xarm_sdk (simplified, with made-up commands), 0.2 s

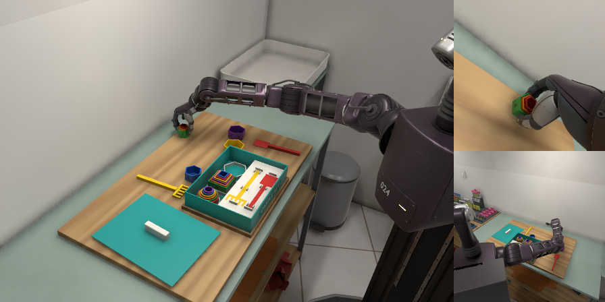R 467 -628 45, 0 0 -100, 62 -78 0, 35, tips 13 16 104, 20 63 105, 5 63 105, -8 34 53, -18 33 48. Base. Camera 675 499 773, -25 -77 -58, -96 28 5
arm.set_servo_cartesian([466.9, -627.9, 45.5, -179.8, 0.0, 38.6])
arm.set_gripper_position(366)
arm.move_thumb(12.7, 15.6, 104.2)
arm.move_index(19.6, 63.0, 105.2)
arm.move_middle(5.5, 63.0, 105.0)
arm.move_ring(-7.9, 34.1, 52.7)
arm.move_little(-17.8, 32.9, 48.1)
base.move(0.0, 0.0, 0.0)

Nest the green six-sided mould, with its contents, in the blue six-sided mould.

arm.set_servo_cartesian([467.8, -615.5, 72.6, -180.2, -0.3, 40.1])
arm.set_gripper_position(206)
arm.move_thumb(13.2, 27.4, 101.6)
arm.move_index(19.0, 55.8, 104.4)
arm.move_middle(5.5, 55.7, 103.2)
arm.move_ring(-7.9, 34.1, 50.7)
arm.move_little(-16.8, 32.9, 46.1)
